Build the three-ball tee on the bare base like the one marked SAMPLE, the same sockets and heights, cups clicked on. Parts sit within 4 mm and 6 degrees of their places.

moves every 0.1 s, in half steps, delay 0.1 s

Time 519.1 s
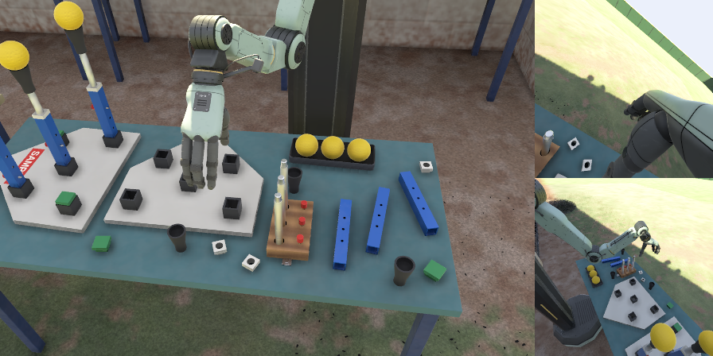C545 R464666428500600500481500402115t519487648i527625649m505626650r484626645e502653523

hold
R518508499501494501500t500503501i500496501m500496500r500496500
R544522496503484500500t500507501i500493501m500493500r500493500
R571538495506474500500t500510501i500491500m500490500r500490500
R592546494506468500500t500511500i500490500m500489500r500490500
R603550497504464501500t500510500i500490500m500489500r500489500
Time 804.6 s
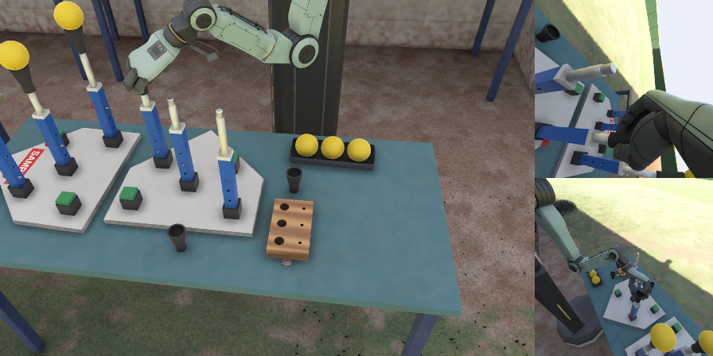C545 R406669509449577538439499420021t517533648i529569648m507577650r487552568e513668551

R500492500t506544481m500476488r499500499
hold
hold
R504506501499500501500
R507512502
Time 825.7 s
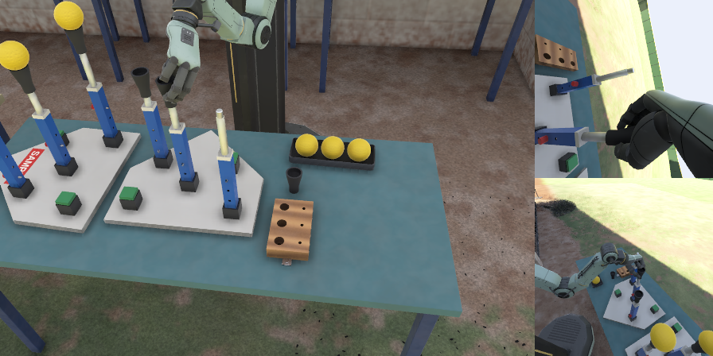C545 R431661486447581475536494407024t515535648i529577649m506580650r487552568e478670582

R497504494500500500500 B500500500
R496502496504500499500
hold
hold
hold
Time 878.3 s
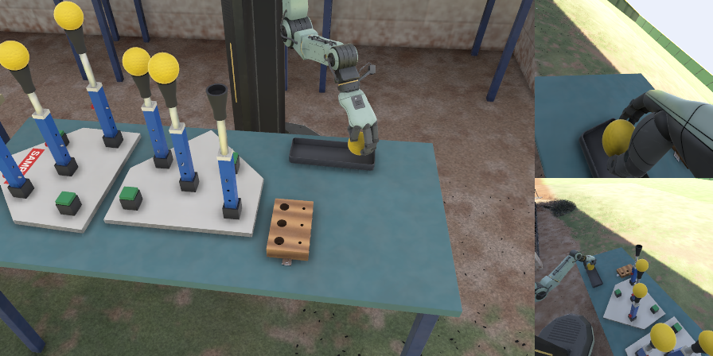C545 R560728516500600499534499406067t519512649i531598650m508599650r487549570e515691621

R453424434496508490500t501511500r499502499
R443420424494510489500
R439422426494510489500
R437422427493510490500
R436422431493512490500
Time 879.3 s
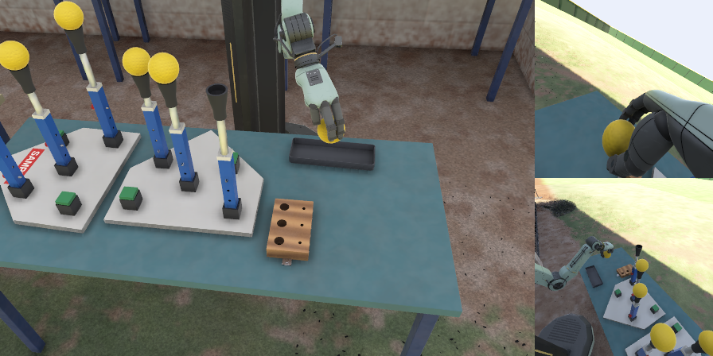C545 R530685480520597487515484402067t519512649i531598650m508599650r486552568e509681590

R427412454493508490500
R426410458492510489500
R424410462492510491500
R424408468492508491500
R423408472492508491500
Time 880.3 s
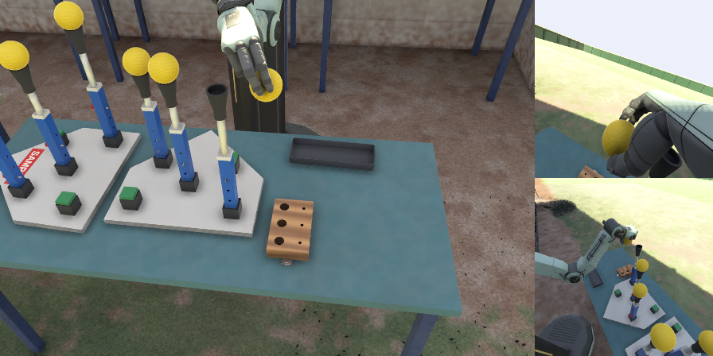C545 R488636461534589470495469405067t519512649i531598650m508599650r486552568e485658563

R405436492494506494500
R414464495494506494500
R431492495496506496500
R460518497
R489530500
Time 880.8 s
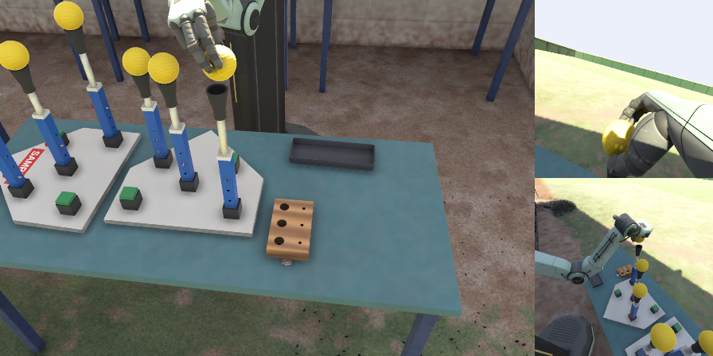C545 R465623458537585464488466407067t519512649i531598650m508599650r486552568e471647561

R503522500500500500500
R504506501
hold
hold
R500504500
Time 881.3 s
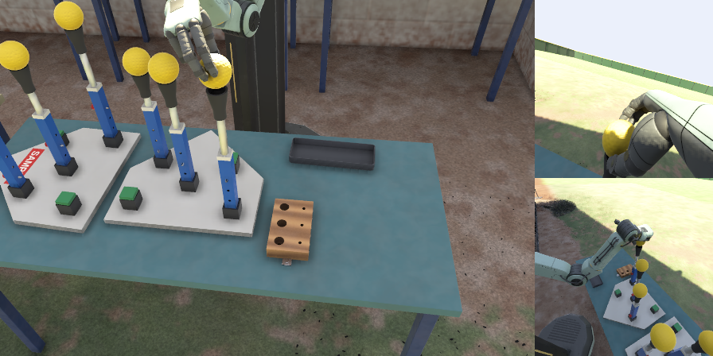C545 R463627458537585463487466407067t519512649i531598650m508599650r486552568e471650563

R499510501
R499514501
R499512501
R501508501
R501506501
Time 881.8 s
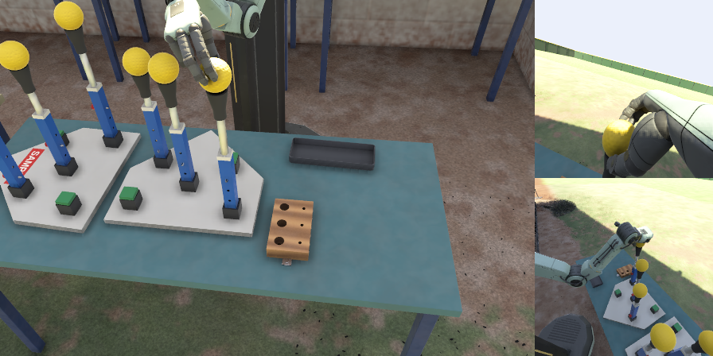C545 R463630458537585463487466407067t519512649i531598650m508599650r486552568e471651564

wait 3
Rt501506500i499497500m500498500
Rt499500500i500499500m500499500
Rt500499500i500501500m500501500
hold
Rt501500500i500502500m500502500
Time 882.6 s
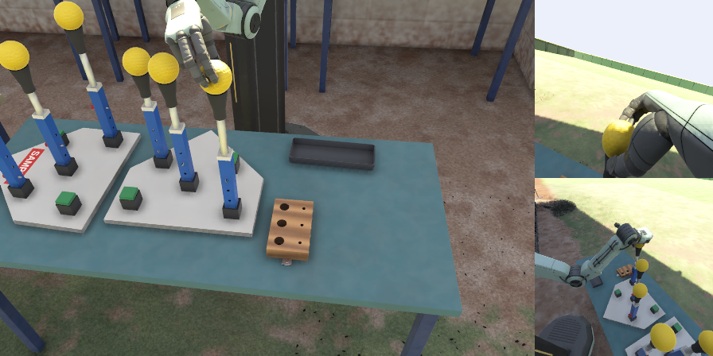C545 R463631459537585463487466407070t519510649i531599650m508599650r486552568e471652564

R500500500t500499500
Rt500495500i500505500m500505500r500500501
Rt500493500i500508500m500507500r500498505
Rt500495500r501497508
Rt500498500r501497508
Rr500499506
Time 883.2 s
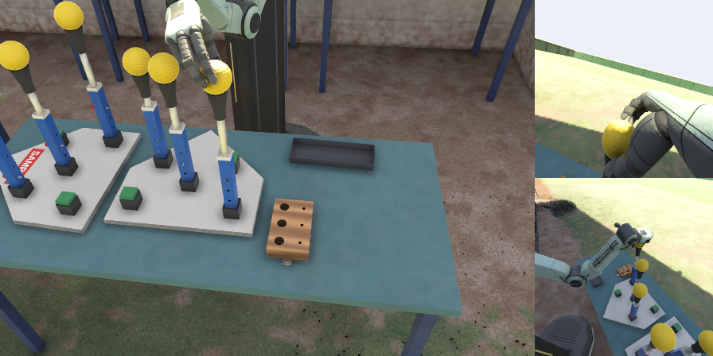C545 R463631458537585463487466407084t519504649i531608650m508607650r486549574e471652564

Rm500501500r500500504
hold
hold
Rr500500501
R496488504
R489468511
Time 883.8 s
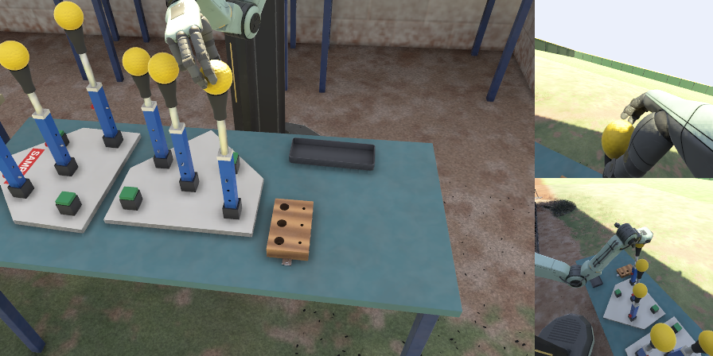C545 R463631458537585463487466407085t519504649i531608650m508608650r487549579e471652564

R481452518
R481446521
R480440522
R477434522
R473430524
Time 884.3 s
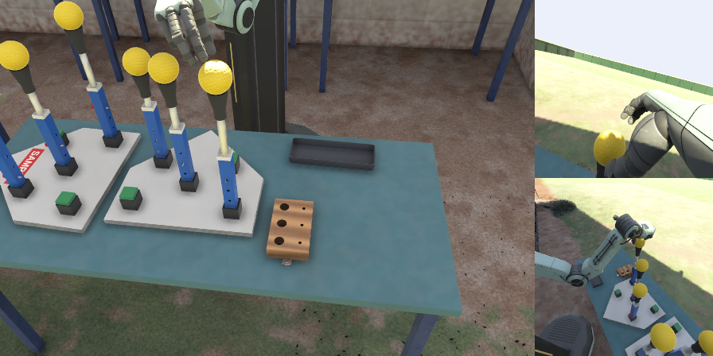C545 R459618463537585463487465407085t519504649i531608650m508608650r487549580e466645562

R474430525
R480440522
R483456517
R490472510
hold
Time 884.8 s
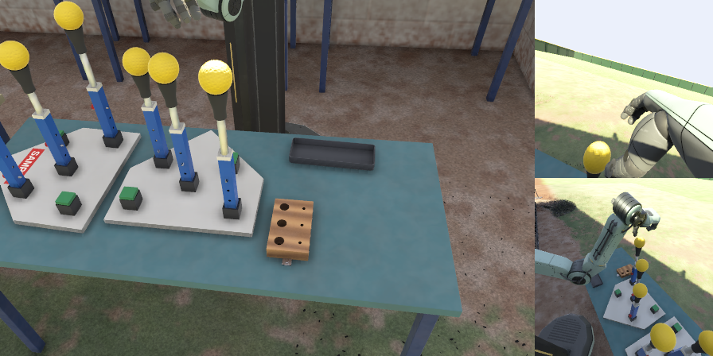C545 R452602469537585463487465407085t519504649i531608650m508608650r487549580e458635560

hold
hold
R501500501
hold
hold
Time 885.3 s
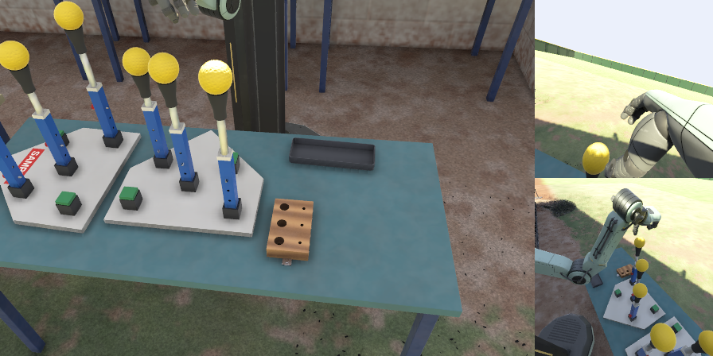C545 R452600470537585463487466407085t519504649i531608650m508608650r487549580e458634559

hold
hold
hold
hold
hold
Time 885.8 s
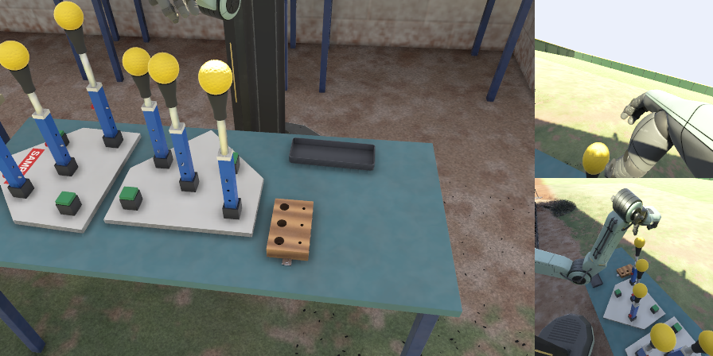C545 R452600470537585463487466407085t519504649i531608650m508608650r487549580e458634559

hold
hold
hold
hold
hold
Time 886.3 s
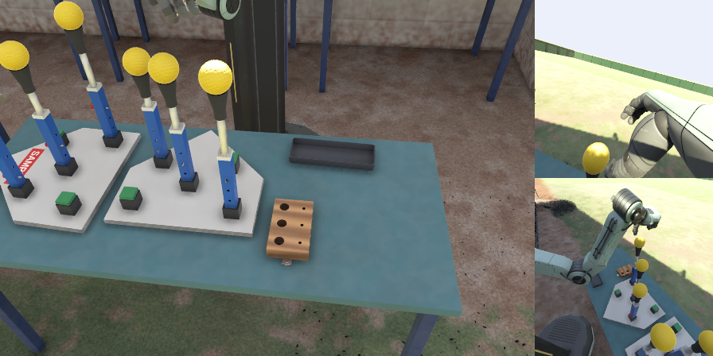C545 R452600470537585463487466407085t519504649i531608650m508608650r487549580e458634559

done
